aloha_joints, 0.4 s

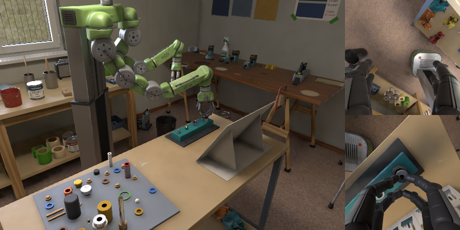R joints -26 32 13 67 129 134 143, 584 46 102, 11 2 -99, 97 23 11, 13, tips 18 -14 146, 18 15 147, -18 5 143, -18 -6 143. L joints 38 -41 94 65 106 164 158, 345 402 167, 0 0 -100, 0 -100 0, 126, tips 18 74 147, 18 -74 147, -18 -74 147, -18 74 147. Torso joints 742. Base. Camera 597 -1323 751, -14 89 -44, 99 17 2
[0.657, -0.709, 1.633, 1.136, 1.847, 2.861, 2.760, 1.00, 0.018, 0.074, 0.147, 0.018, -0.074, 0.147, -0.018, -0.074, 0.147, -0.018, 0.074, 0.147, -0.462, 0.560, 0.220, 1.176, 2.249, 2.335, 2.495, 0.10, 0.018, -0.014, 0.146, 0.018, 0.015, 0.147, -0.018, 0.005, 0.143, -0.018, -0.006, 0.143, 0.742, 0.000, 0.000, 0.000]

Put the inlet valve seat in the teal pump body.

[0.657, -0.709, 1.632, 1.137, 1.847, 2.860, 2.761, 1.00, 0.018, 0.074, 0.147, 0.018, -0.074, 0.147, -0.018, -0.074, 0.147, -0.018, 0.074, 0.147, -0.463, 0.548, 0.203, 1.188, 2.277, 2.289, 2.527, 0.00, 0.018, -0.001, 0.140, 0.018, -0.004, 0.138, -0.018, -0.004, 0.138, -0.018, 0.004, 0.138, 0.742, 0.000, 0.000, 0.000]
